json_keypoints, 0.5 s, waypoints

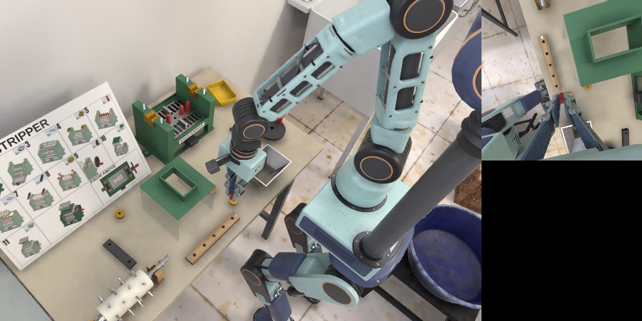R 270 213 895, 0 0 -100, 100 0 0, 11. Base. Camera -7 683 1749, 31 -52 -80, -75 -64 13
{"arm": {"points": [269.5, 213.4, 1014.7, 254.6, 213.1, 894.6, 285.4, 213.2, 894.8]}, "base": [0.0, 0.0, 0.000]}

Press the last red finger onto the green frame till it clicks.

{"arm": {"points": [365.5, 184.1, 1065.8, 355.3, 183.6, 945.8, 375.3, 183.6, 945.8]}, "base": [0.1, 0.0, 0.000]}
